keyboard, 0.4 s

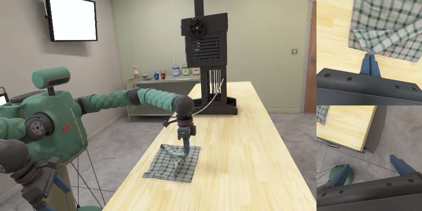R -333 421 542, 40 90 18, 23 10 -97, 110. L 84 451 864, 0 100 0, 30 0 95, 2. Camera 1499, -3 26 97, 99 10 0

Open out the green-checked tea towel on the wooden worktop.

R> d12 f19 w16 i4 l5 L> s1 x1
